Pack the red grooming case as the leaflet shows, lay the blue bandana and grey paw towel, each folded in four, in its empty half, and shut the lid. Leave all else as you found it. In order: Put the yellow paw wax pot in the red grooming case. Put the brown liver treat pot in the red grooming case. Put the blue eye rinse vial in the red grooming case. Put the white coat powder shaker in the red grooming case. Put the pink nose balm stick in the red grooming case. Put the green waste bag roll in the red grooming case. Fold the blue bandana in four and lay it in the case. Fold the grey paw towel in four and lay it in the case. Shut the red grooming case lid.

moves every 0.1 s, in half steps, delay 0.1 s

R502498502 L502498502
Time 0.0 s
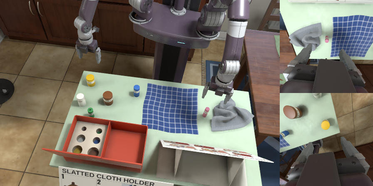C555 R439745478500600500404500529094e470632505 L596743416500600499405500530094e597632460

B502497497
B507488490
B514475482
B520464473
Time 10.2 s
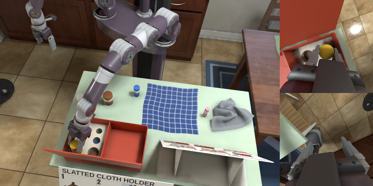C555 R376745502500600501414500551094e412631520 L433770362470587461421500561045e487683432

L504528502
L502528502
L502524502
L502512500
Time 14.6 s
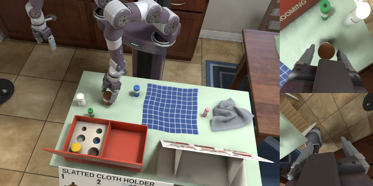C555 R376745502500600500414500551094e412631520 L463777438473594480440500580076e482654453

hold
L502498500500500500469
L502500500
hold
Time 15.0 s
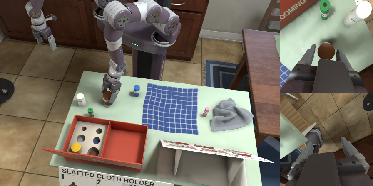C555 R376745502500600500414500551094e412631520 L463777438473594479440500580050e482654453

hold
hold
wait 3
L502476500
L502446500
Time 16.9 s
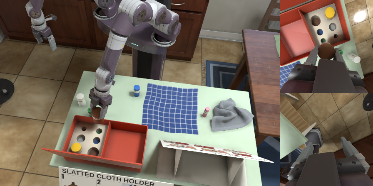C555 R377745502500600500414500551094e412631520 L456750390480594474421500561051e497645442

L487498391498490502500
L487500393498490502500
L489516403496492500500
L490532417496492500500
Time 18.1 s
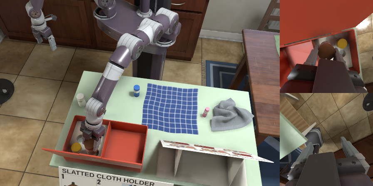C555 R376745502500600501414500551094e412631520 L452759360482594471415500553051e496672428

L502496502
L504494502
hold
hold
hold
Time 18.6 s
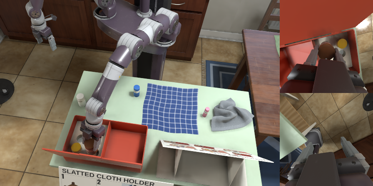C555 R377745502500600501414500551094e412631520 L452759360482594471415500553051e496672428

L502512502
L502526502502500500500
L502532502
L504536502
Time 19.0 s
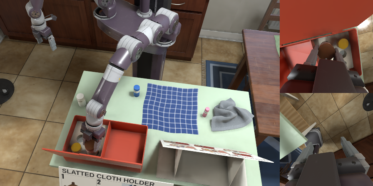C555 R376745502500600501414500551094e412631520 L452764360482594472415500553051e495676427

L502530502
L502524502
L502526502
L502530502
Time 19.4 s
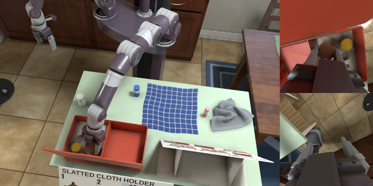C555 R377745502500600500414500551094e412631520 L452771360482594472415500553051e495681427

L502528502
L502520502
L504510502
hold
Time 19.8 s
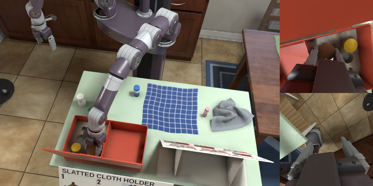C555 R376745502500600501414500551094e412631520 L452776360482594472415500553051e495685426

hold
hold
L502500502500500500510
L502498502500500500508
hold
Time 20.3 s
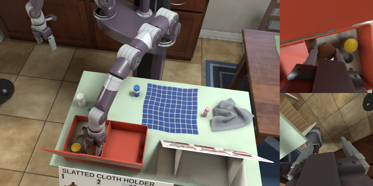C555 R376745502500600500414500551094e412631520 L452776360482594471415500553059e494685427

L506492500
L506468500
L510444504
L527426521502498498500
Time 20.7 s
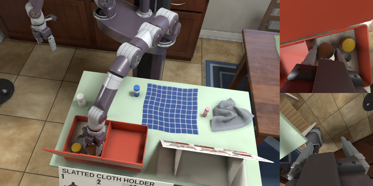C555 R376745502500600501414500551094e412631520 L453770360482594471415500553059e495679427

L550424541506498496500
L571444558508498494500
L587474568510496493500
L592490573512494491500
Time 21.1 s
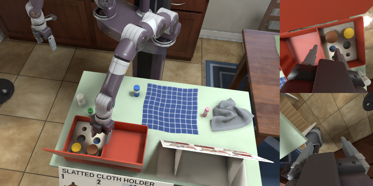C555 R377745502500600501414500551094e412631520 L467758371486596476414500551059e502658431

L594492575512494491500
L594492575512494493500
L594494575512494493500
L596494577514492493500
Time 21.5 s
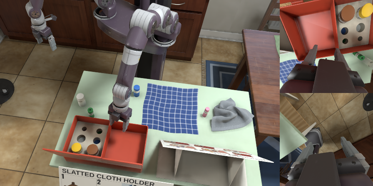C555 R377745502500600501414500551094e412631520 L487757387492598483412501547059e510645435

L594494577514490493500
L592494575512488493500
L594494575512486495500
L594492575514484495500
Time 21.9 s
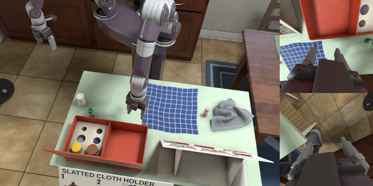C555 R377745502500600501414500551094e412631520 L508756403497600491408500539059e520637440

L590492575514482495500
L575494562512484497500
L556496545508488496500
L531498528506492498500
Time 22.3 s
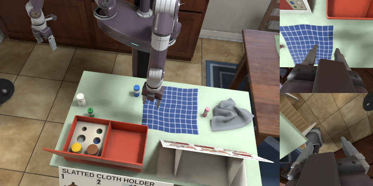C555 R377745502500600500414500551094e412631520 L524755416499600499404500528059e529633443

hold
hold
hold
B500500501
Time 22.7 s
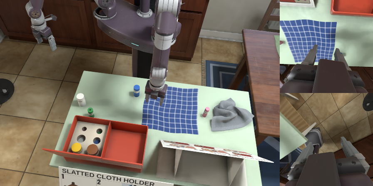C555 R377745502500600501414500551094e412631520 L525755417500600500404499527059e529633443

B499503510
B498509527
B497514544
B496517555
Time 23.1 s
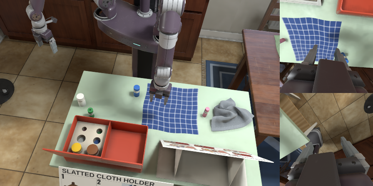C555 R382745492500600500410500545094e416631512 L536754419500600500402500520059e540633444

B496518559
B496518558
B496515548
B497510533
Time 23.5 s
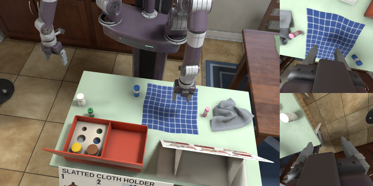C555 R399745469500600501404499529094e428631495 L564755423499600500400499503059e561633449

B499505516
hold
hold
hold
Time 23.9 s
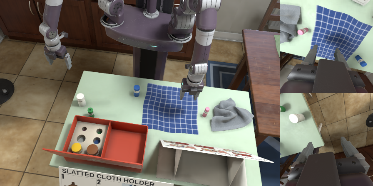C555 R401745466500600501403500526094e431631493 L567755424499600500400499500059e565633450

hold
hold
hold
hold
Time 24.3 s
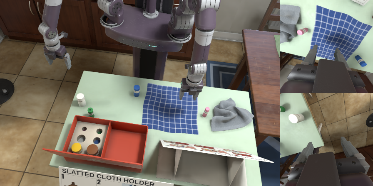C555 R402745466500600500403500526094e431631493 L567755425499600500400499500059e565633450

hold
R526502499498498502497
R556506497496494504493
R584508494494490506500
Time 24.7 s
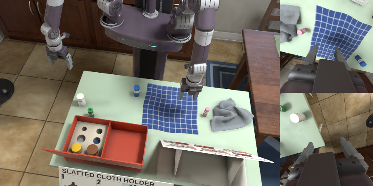C555 R407746466498600499403499524087e434629492 L567755425500600500400500500059e565633450

R604510493490486507495
R613512492488482505500
R615512492488478503495
R611512492488476503500
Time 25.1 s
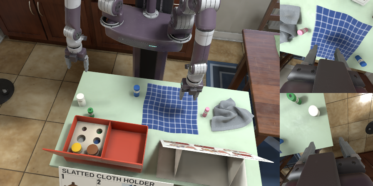C555 R431749463494599490401495511077e446627490 L567755425500600500400500500059e565633450

R613514490488474501495e564506493 Le500500498
R617514488488472499500e568508493
R623512488488468499496e571506484
R625510488488468497500e573508480
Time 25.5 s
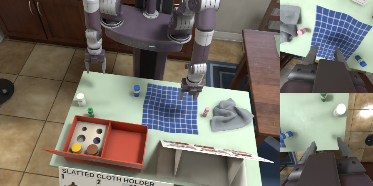C555 R455752460496598481401494491068e460628487 L567755425500600500400500500059e565633450

R625512488488466495495e573512484
R623514490486466491500
R621514490487468489495
R617516492489472489500
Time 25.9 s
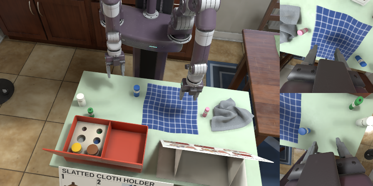C555 R481755458505596472406495468058e476632485 L568755424500600500400500500059e565633450

R611522492491476490500
R588530494495484490500
R560534497498492492500
R532520500500496494500
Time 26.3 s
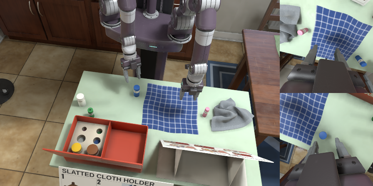C555 R500762456513594469410498457058e489639481 L568755424499600500400499500059e565633450

R510506503
R500500502
hold
hold
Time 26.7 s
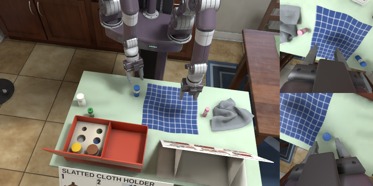C555 R502762456515594469410500456058e490640481 L567755424499600500400499500059e565633450

hold
R498498502
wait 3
R500514496
R503532490500502500500
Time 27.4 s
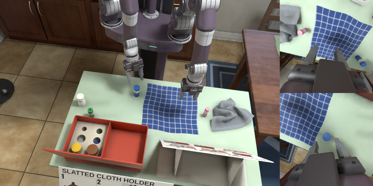C555 R502763456515594469410500456058e490641480 L568755424499600500400499500059e565633450

R505546484
R507552482
R505542488
R500526496
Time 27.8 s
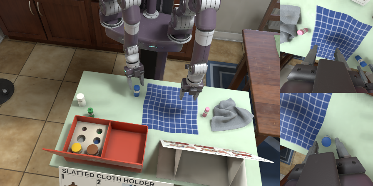C555 R503773452515594470410500457058e493651473 L568755424499600500400499500059e565633450

R500510500
hold
hold
R498500502500500500470
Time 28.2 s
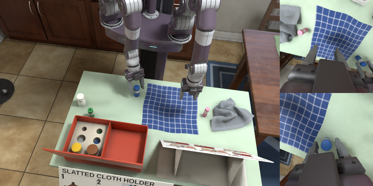C555 R503776451515594469410500457058e494653472 L568755425499600500400499500059e565633450

hold
hold
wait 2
R500500502500500500494
hold
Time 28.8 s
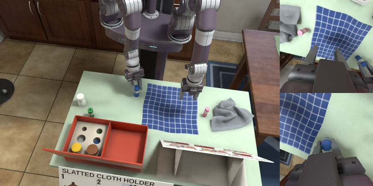C555 R503776451515594469410500457033e494653472 L568755424499600500400499500059e565633450

hold
R500472502
R498440500
R494412494500502500500
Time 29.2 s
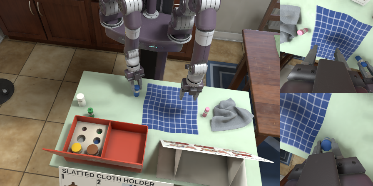C555 R503772451515594469410500457033e492647475 L568755424499600500400499500059e565633450

R489398483500506500500
R472408459500514500500
R455432432500522500500
R444460411500526500500
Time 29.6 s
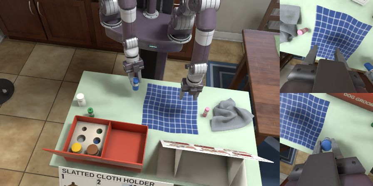C555 R500754446513594469408500462033e485634483 L568755425499600500400499500059e565633450

R439484401498526500500
R435496399498526500500e466526462 Le500500498
R431500398498524500500e464534460 Le500500496
R429498398498522500500
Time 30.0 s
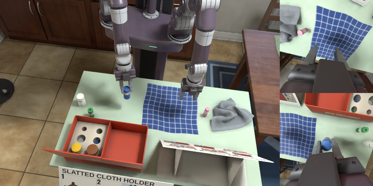C555 R487749423506594467402500482033e476637476 L568755424499600500400499500059e565633450

R429498398498520500500
R433498400498518500500
R435498401498516502500
R435498401498514502500
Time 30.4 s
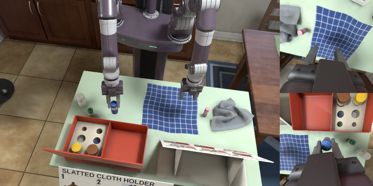C555 R472749401502594467400501496033e469645466 L567755424499600500400499500059e565633450

R437502403498514500500
R443516409498512500500
R452530421496510500500
R468540452
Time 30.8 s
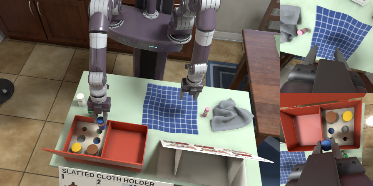C555 R459752381499594467400500505033e463660455 L567755424499600500400499500059e565633450

R485542481498502502500
R496524498
R500506502
hold
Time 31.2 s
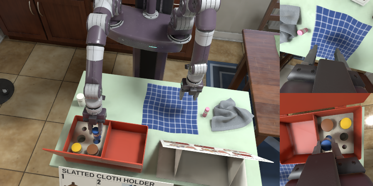C555 R456759376497594466400500507033e462666453 L567755424499600500400499500059e565633450

hold
R496506502
R494512502
R492520500
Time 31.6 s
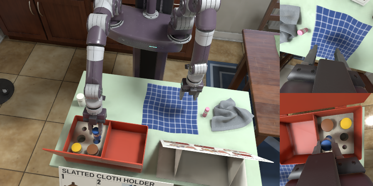C555 R456760376497594466400500507033e462667453 L567755424499600500400499500059e565633450

R490524499
R492524502
R494520502
R498520504
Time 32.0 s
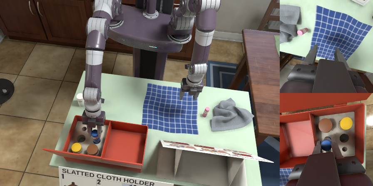C555 R455765375497594466400500507033e461672451 L567755424499600500400499500059e565633450

R500520502
R500526502
R500530502
R500526504
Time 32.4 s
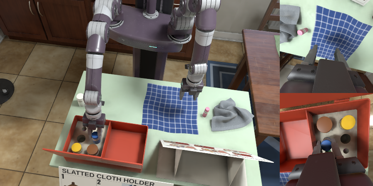C555 R454771375497594466400500507033e461677450 L568755424499600500400499500059e565633450

R500518502
R498508502
hold
hold
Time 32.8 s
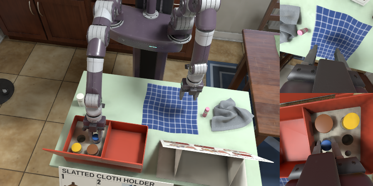C555 R454774375498594466400500507033e461679450 L568755424499600500400499500059e565633450

hold
R500500504500500500510
R500498504500500500508
hold
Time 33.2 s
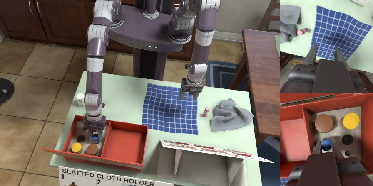C555 R455775375498594466400500507041e461679450 L567755424499600500400499500059e565633450

R498490502
R498468504
R496444510500502500504
R484430537500504500500
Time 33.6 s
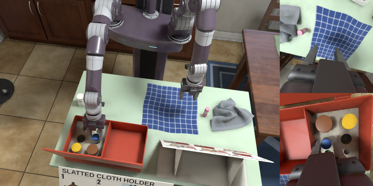C555 R454768376497594466400500507045e461673451 L567755424499600500400499500059e565633450

R472432569500508498504
R463452592502512498500
R457478604502514500505
R454490610502516500500
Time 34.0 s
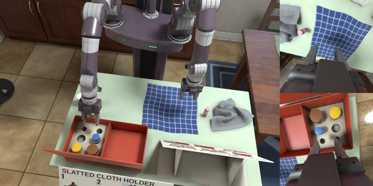C555 R447758394495594466401501515054e457654461 L568755425499600500400499500059e565633450

R452494614502518500505
R452494612502518500500
R454494612500520500505
R454498612500522500500e472466541
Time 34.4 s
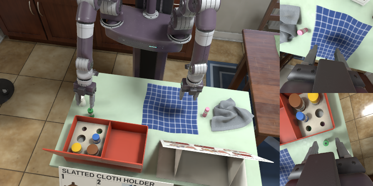C555 R439757415492594466404501527064e453646469 L567755424499600500400499500059e565633450

R454506610502522498500e467472524 Le500500500
R460520588504514500500
R471530563504506502500
R484520533
